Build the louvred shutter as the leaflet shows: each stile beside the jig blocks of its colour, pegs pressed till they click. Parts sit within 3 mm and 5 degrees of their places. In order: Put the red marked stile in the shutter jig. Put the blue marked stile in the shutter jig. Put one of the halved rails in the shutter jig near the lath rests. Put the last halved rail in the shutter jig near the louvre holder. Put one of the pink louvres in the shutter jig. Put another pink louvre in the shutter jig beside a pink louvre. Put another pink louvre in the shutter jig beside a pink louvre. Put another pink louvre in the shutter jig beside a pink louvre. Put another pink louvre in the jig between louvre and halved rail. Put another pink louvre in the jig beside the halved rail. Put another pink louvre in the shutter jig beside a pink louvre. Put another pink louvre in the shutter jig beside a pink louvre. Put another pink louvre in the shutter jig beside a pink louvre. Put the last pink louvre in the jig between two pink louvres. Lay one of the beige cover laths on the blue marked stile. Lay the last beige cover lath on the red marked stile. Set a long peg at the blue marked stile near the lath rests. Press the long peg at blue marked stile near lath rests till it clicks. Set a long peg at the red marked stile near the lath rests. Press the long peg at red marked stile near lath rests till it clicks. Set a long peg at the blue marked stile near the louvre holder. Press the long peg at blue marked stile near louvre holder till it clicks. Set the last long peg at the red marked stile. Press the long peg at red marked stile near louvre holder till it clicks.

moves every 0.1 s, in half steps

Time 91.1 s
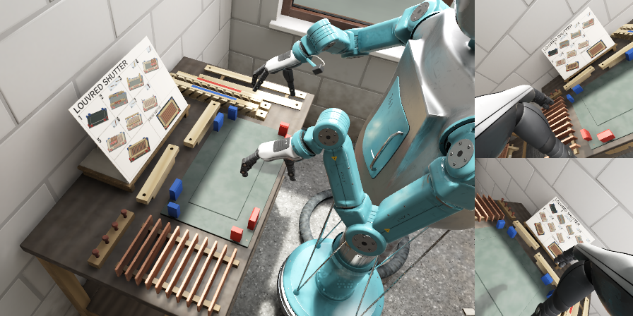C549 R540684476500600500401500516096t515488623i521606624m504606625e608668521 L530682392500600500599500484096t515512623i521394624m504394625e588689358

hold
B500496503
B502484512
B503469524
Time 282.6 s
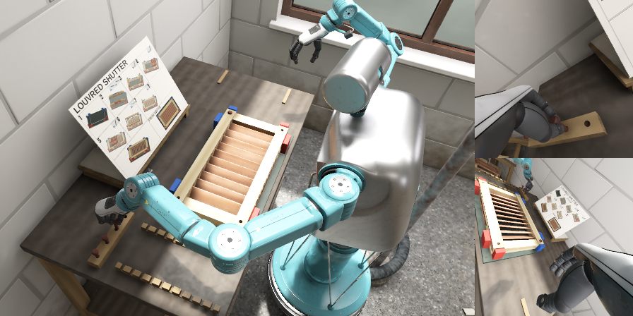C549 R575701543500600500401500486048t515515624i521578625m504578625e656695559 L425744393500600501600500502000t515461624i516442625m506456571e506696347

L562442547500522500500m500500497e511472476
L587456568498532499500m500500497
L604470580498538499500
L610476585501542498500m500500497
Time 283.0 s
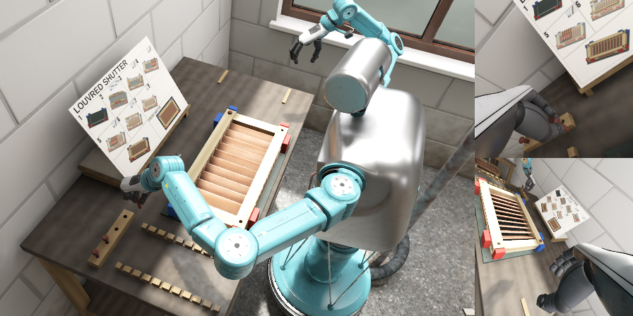C549 R575701543500600500401500487048t515515624i521578625m504578625e656694559 L443735407499600500598501479000t515462624i516442625m506456568e509692342

L610476585501542498500
L612476586501542498500e498488504
L612478586499542497500m500500497e492486512
L612482586499542497500e487488523
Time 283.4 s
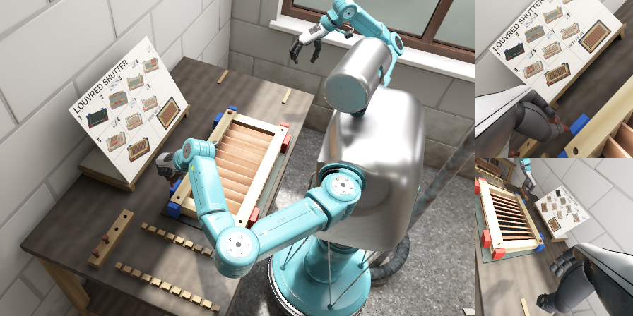C549 R575701543500600500401500487048t515515624i521578625m504578625e656694559 L463731422499600500589500455000t515462624i516442625m507456566e509690342

L611488588501542498500e482492533
L611490588501542498500m500499498
L612494586501542498500
L612496586501542498500
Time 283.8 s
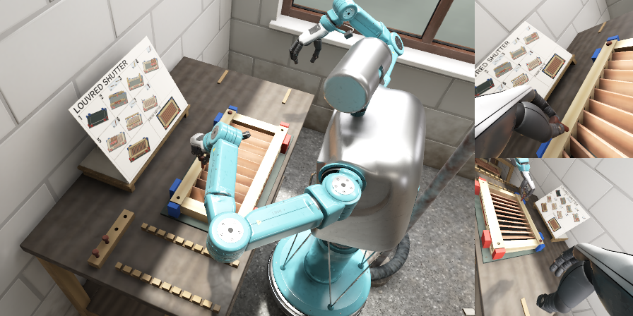C549 R575701543500600500401500487048t515515624i521578625m504578625e657694559 L489729442499600500569500428000t515462624i516442625m507455563e505689350

L612500586501542498500
L612502586501542498500e475494581
L612504586501542498500e478490589
L612506586500542500500
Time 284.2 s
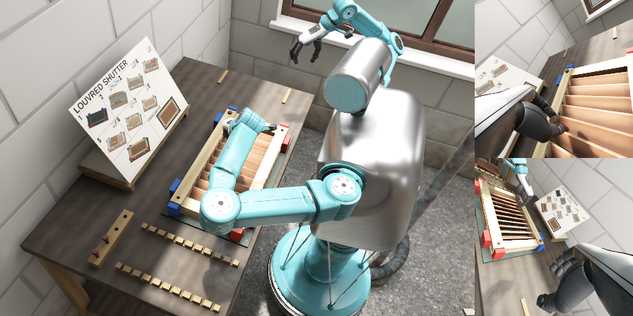C549 R575701543500600500401500487048t515515624i521578625m504578625e657694559 L509729458500600500548500412000t515462624i516442625m507455563e499687367

L612508586500542500500
L610508585501542498500
L610510585501542498500
L610512585501542498500
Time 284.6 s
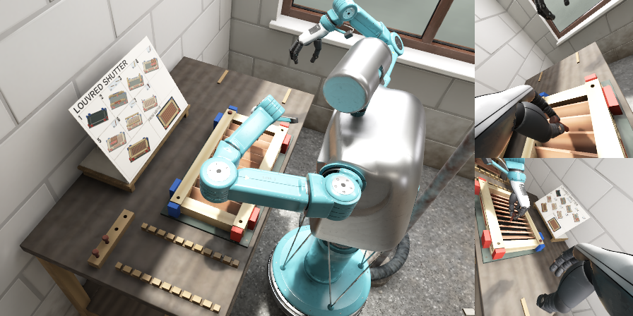C549 R575701543500600500401500487048t515515624i521578625m504578625e656694559 L532731476500600499520499402000t515462624i516442625m507455563e498688390

L608514584501540498500e524504613
L604512580503538499500e532502606
L585510564502532501500
L558508545502522501500
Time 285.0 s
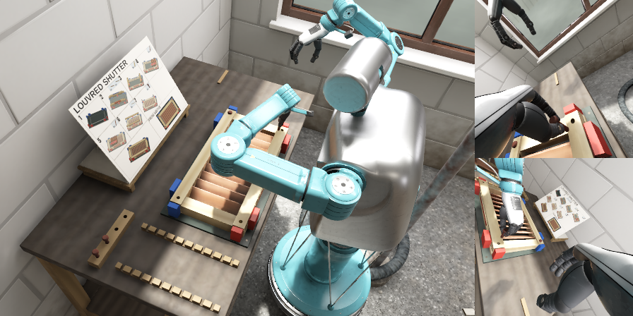C549 R575701543500600500401500487048t515515624i521578625m504578625e657694559 L555734493500600499491499400000t515462624i516442625m507455563e504689412

L532504526503512499500
L513502510
hold
L498500499500500500500
hold
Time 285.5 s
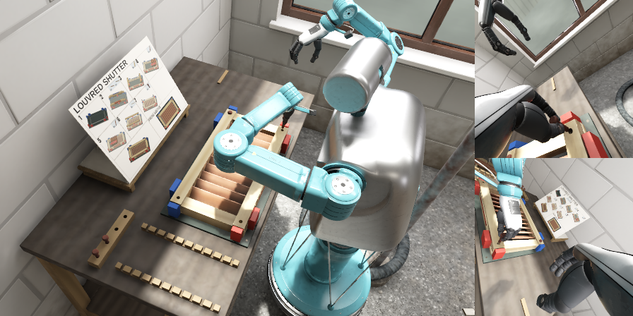C549 R575701543500600500401500486048t515515624i521578625m504578625e657694559 L558734495500600500487500401000t515462624i516442625m507455563e506690416

hold
L499502497504500497500
L501504494508500497500
L500508491511500496500
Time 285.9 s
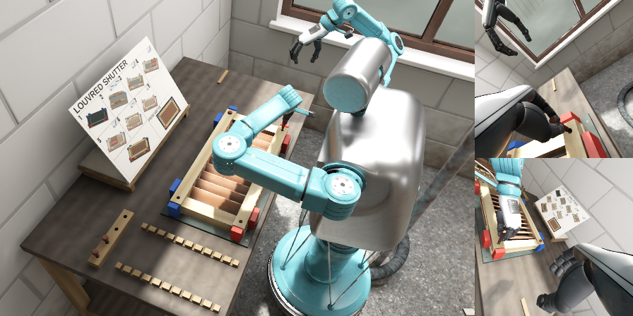C549 R575701543500600500401500486048t515515624i521578625m504578625e657694559 L558734494501600503487504401000t515462624i516442625m507455563e505691414

L499510493511500496500
L498510499
L498510504t502488496i502513495
L498512504
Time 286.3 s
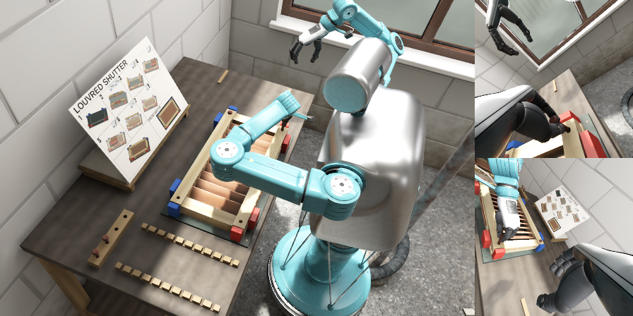C549 R575701543500600500401500487048t515515624i521578625m504578625e657694559 L557736494503600507488507401000t515462624i516442625m507455563e504694412

L500514500
L500520500
L500524500
L500524500
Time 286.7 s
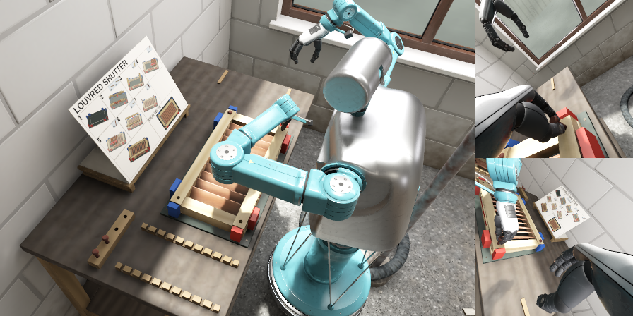C549 R575701543500600500401500487048t515515624i521578625m504578625e657694559 L557740495503600507487507401000t516462624i516443625m507455563e504697412

L500520500
L500514500
L500510500
hold
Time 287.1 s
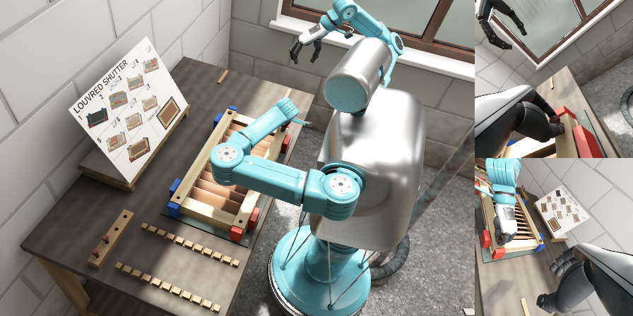C549 R575701543500600500401500486048t515515624i521578625m504578625e657694559 L557743495503600507488508401000t516462624i516443625m507455563e505699412

hold
L500502500t501491497i502509497
L500500500t500497499i500503499
L500498500t500501500i500499500
L500496500t500501500
L500494500t500502500i500498500
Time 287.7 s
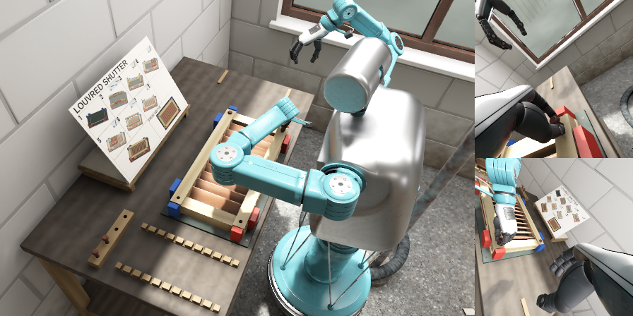C549 R575701543500600500401500487048t515515624i521578625m504578625e657694559 L557742494503600507488507401001t516464624i516441625m507455563e505699412

L500488500t500502500i500498500
L500468500t500507500i499494500m500500502
L501452503t500510500i499491500e499462506
L502452519494500504500t500509499i500492499m500501507
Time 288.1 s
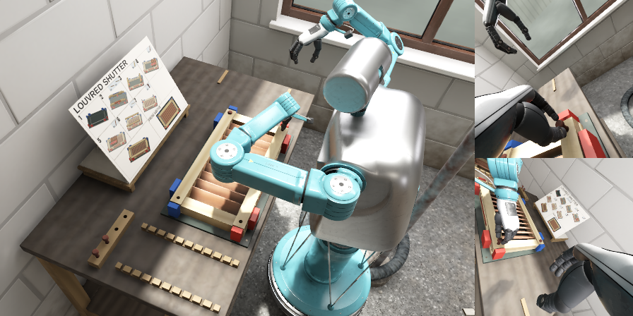C549 R575701543500600500401500486048t515515624i521578625m504578625e656694559 L557738495503600507488507401008t516469625i515436626m507455563e504695412

L503468535487500505500t500505500i500497500m500501508
L505498531489500504500t500501500i500501500
L503522517495500502500m500500502
L500532504m499500502
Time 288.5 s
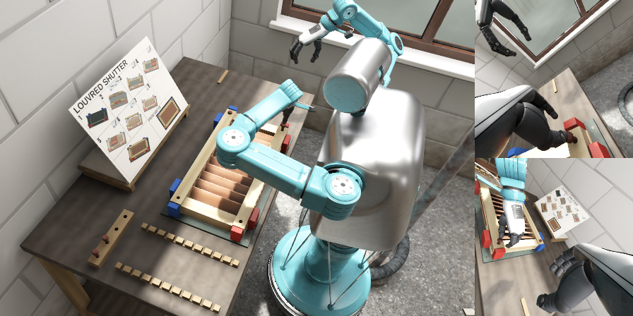C549 R575701543500600500401500487048t515515624i521578625m504578625e656694559 L558735500500600500487500401015t515475624i515432625m507456571e508690419

L499528502
L500530500m500500502
L498536499t499500500m500500502
L497536501
